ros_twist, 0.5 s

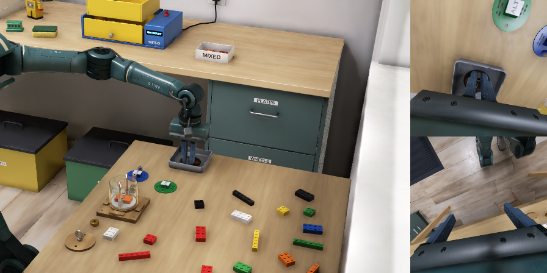R 341 -239 165, 0 0 -100, 0 100 0, 110. L 583 443 29, 0 1 -100, -99 -17 0, 11. Base. Camera 1274 -1007 946, -36 81 -46, 90 43 5

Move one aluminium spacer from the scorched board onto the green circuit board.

right_twist: {linear: {x: 0.000, y: 0.000, z: 0.000}, angular: {x: 0.00, y: 0.00, z: 0.00}}
right_gripper: {position: 0.110}
left_twist: {linear: {x: -0.002, y: -0.120, z: 0.050}, angular: {x: 0.00, y: 0.00, z: 0.00}}
left_gripper: {position: 0.008}
cmd_vel: {linear: {x: 0.000, y: 0.000}, angular: {z: 0.000}}
